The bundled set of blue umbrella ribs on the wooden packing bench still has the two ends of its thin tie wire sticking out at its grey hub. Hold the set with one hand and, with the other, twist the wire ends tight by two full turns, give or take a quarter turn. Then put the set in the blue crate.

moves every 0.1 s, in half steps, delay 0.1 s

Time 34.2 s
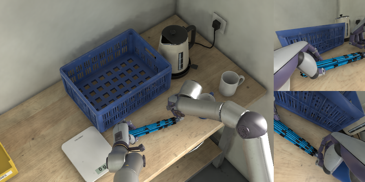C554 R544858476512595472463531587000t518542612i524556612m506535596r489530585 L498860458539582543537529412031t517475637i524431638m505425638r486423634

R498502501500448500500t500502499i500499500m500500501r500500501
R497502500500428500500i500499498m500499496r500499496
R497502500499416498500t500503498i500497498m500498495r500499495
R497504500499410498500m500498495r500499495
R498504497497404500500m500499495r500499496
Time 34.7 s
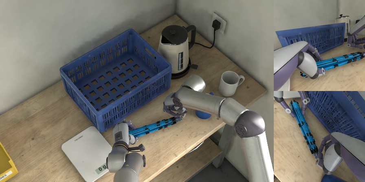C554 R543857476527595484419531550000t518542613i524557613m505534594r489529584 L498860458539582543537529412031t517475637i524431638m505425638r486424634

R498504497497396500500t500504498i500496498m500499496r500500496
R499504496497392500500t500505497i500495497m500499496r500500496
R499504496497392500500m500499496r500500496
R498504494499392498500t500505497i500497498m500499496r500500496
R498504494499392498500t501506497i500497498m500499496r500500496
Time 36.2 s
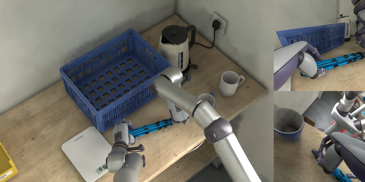C554 R543857476483595526548531418000t517543612i523553612m505532585r489529575 L498860458539582543537529412031t517475637i524431638m506425638r486423634

Rm500501503r500500503
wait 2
Rt500501499i500501500m500500502r500500502
Rt500497502i500507501m500501506r500501505
R497500500500502500500t499494501i501512502m500503509r500502508
R497496500500504500500t500493502i501512502m500503508r500502508
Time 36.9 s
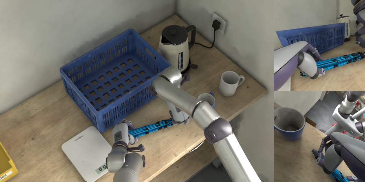C554 R543858476483595526550531419000t517543612i523554612m506534590r489529581 L498860458539582543537529412031t516475637i524431638m505425638r486423634

R499488498502514499500t500494502r500501505
R499484498502528499500t500497500
R498484501500550500500t500499499
R498490501500572500500
R497494502500588500500 Lm500510497r499507498
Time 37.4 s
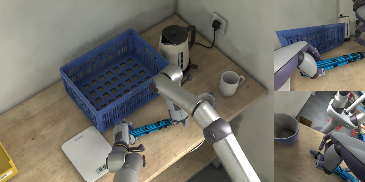C554 R542855475490595529531531410000t517536613i524566614m506536598r489531588 L498860458539582543537529412031t517475637i524431638m506425638r486424634

R497496502500598503500
R498498504500602503500
R498496504500604500500
R499498506500602500500
R499498506501604502500
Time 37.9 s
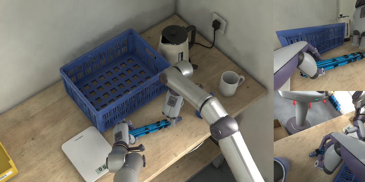C554 R542854476518595526448531421000t517536613i524566614m506537598r489531588 L498860458539582543537529412031t517475637i524431638m505425638r486424634

R501496504501604502500
R501496504501604502500
R504498505502604503500
R504498505502602503500
R504496502501600502500
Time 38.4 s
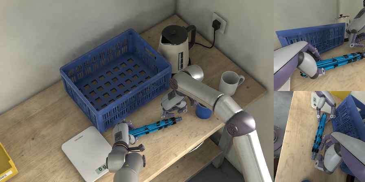C554 R543853476532595499405532501000t517536613i524566614m506537598r489531588 L498860458539582543537529412031t517475637i524431638m506425638r486424634

R503498500501600502500
R503498500503594500500
R503498500502586499500
R503498500502570499500
R503498500503552500500
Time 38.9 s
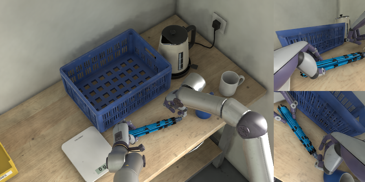C554 R544852476519595474443532576000t517536613i524566614m506537598r489531588 L498860458539582543537529412031t517475637i524431638m506425638r486424634

R500498500501530502500
R500500500500512500500
hold
hold
R500502500500500500500
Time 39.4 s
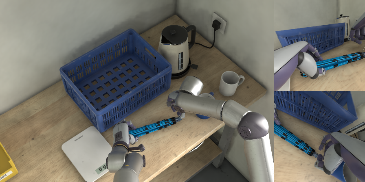C554 R544852476511595471465531588000t517536613i524566614m505537598r489531588 L498860458539582543537529412031t517475637i524431638m505425638r486424634

R500504500500512500500
R498506501500528500500
R500506500500544500500
R502508499500552500500
R502514499500546500500
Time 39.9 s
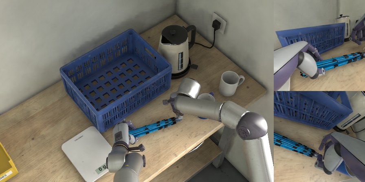C554 R543854475502595469493531595000t517536613i524566614m506537598r489531588 L498860458539582543537529412031t517475637i524431638m505425638r486424634

R502518499500534500500
R500518500502518499500
R500516500t500503500i500497500 Lt503462486r499507498
R500510500500500500500t500505500i499495500 Lr499507498
Lr499507498
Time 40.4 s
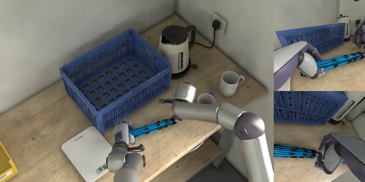C554 R543858475497595469509531595000t517537613i524565614m506537598r489531588 L498860458539582543537529412031t517475637i524431638m505425638r486424634

Ri499495500 Lr499507498
Rt500502500i499495500 Lr499507498
Ri499495500 Lr499507498
Rt500502500i500496500 Lr499507498
Rt500499499i500499499r500500499 Lr499507498
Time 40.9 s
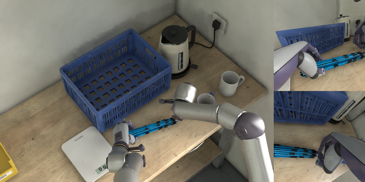C554 R543858475497595469508531595000t517542613i523556614m505537598r489531588 L498860458539582543537529412031t517475637i524431638m505425638r486424634

Rt501501498i500498497m500498496r500499496 Lr499507498
Rt501504497i500496496m500498495r500498495 Lr499507498
Rt501507497i500494496m500498495r500499495 Lr499507498
Rm500498495r500499495 Lt502462486r499506498
Ri500495498m500498495r500499495 Lr499506498
Rt501507496i500495497m500498495r500499495 Lr499506498
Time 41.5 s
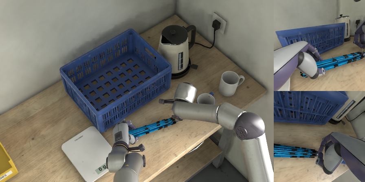C554 R543858475497595469508531595000t517543612i523554612m506534592r489529582 L498860458539582543537529412031t517475637i524431638m505425638r486424634

R500502500500494500500i500494497m500499495r500499495 Lr499506498
R501502502500488500500t501508495m500499495r500499495 Lr499506498
R501502502500478500500m500499495r500499495 Lr499506498
R501502502500466500500i500494496m500499495r500500495 Lr499506498
R500502500499454498500 Lr499506498
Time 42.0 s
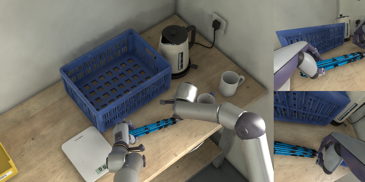C554 R544858476500595469499531595000t518543613i523554613m505532584r489527574 L498860458539582543537529412031t517475637i524431638m506425638r486424634

R498502501499444498500m500500496 Lr499506498
R498502501500436500500 Lr499506498
R498504501500430500500 Lr499505499
R498502501500426500500 Lr499505499
R497502500498428501500 Lr499505499
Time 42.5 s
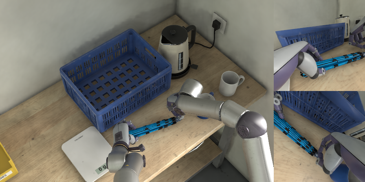C554 R544858476517595474450531581000t518543613i523554613m506531579r489528571 L498860458539582543537529412031t517475637i524431638m506425638r486423633

R497504500498436501500 Lr499506498
R498504501500446500500 Lr499506498
R500504500500460500500 Lr499506498
R500504500499472498500 Lr499505499
Lr499505499
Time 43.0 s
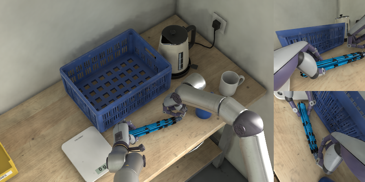C554 R543858477527595487415530543000t518543613i523554613m505531579r489528571 L498860458539582543537529412031t517475637i524431638m506425638r486424634

R500504500498496501500 Lr499505499
R502504499498498501500 Lr499506498
Lr499506498
Li499522492r499506498
R500504500499498498500 Lt501462486r499505499
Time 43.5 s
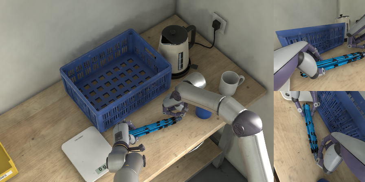C554 R543858477528595488412530537000t518543613i523554613m505531579r489528571 L498860458539582543537529412031t517475637i524431638m505425638r486424634

R500504500499486498500 Lr499505499
R500504500500468500500 Lr499506498
R499504498500446500500 Lr499506498
R498504497499426498500 Lr499506498
R499504496499408498500 Lr499506498
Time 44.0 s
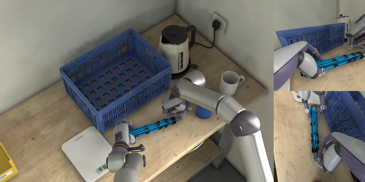C554 R543858477530595495406531516000t518543613i523554613m505531579r489528571 L498860458539582543537529412031t517475637i524431638m506425638r486423634

R499504496499398498500 Lr499506498
R499504496499392498500 Lr499506499
R498504494499392498500 Lr499505499
R500504493497390500500 Lr499506499
R502504493499390498500 Lr499506498
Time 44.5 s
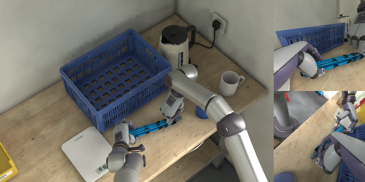C554 R542858477522595523432532433000t518543613i523554613m506531579r489528571 L498860458539582543537529412031t517475637i524431638m505425638r486423634

R502504493499392498500 Lr499506498
R502504496498394497500 Lr499506498
R502504496500402497500 Lr499506498
R502504496500414497500 Lr499506498
R502504499499436498500 Lr499506498
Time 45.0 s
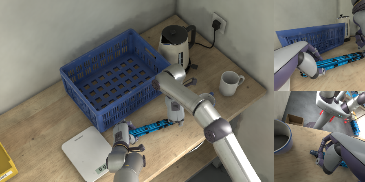C554 R542858476491595530526532409000t518542613i523554613m505531579r489528571 L498860458539582543537529412031t517475637i524431638m506425638r486423634

R502502499499456498500 Lr499506499
R499502498500478497500 Lr499506499
Lr499506499
Lr499506498
Lr499507498
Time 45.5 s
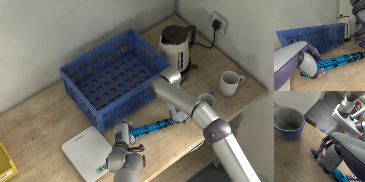C554 R542858475484595526550531419000t518543613i523554613m506531579r489528571 L498860458539582543537529412031t517475637i524431638m506425638r486423634

Rt500507496i500496497 Lr499507498
Rt500502499i500499499 Lr499506498
Rt500499500i500501500 Lr499506498
R499500498500502500500t500498500 Lr499506498
R499494498500506500500t500497500i500502500 Lr499506498
R498488501500518500500t500497500i500503500 Lr499506498
R498484501500532500500t500495500i501509501m500501505r500500505 Lr499506498
R498486501500554500500t500494501i501510501m500502510r500501510 Lr499506499
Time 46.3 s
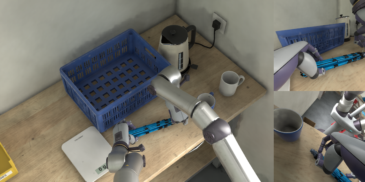C554 R542856475486595527545531416000t518540612i524556613m506531579r489528571 L498860458539582543537529412031t517475637i524431638m506425638r486423634

R497490502501574502500t500497500m500502510r500501512 Lr499505499
R497494502501590502500m500503510r500502510 Lr499506499
R498496504500598500500m500503509r500502507 Lr499506498
R498500507498600501500t499501500m500502508r500502505 Lr499506498
R498500507500602503500 Lr499506498
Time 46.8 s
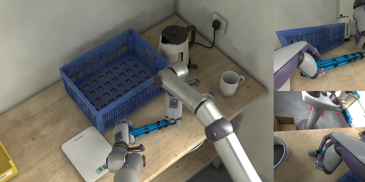C554 R542854476510595529469531410000t518535612i524566614m506535595r489530586 L498860458539582543537529412031t517475637i524431638m506425638r486423634

R499498506501604502500m500501502 Lr499506498
R501498504501604502500m500501501 Lr499506498
R501500504501602502500 Lr499506499
R504498505501602502500 Lr499505499
R504498505501602502500 Lr499506499
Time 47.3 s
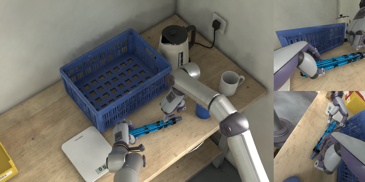C554 R542854477530595511411532467000t517536613i524566614m506536598r489531588 L498860458539582543537529412031t517475637i524431638m506425638r486423634

R505498504501602502500 Lr499506498
R504498502501600502500 Lr499506498
R504498502501598502500 Lr499506498
R504500502503594500500 Lr499506498
R504500499503594500500 Lr499506498
